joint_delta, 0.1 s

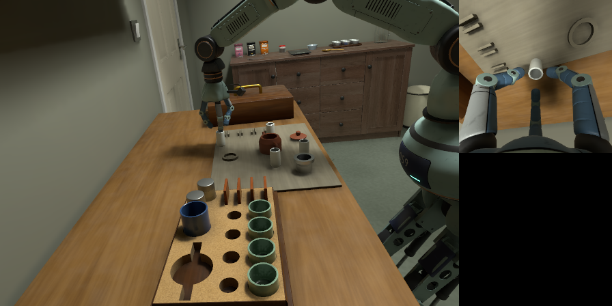R joints 20 47 64 1 58 -60, 582 -230 86, 1 -4 -100, 77 64 -2, 43, tips 0 -29 146, 26 15 147, -25 15 146. Torso joints 255. Base. Camera 520 782 437, 3 -91 -41, -99 1 -11

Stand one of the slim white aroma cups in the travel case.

R499505499500496501501t500500500i500500500m500500500 B500500500
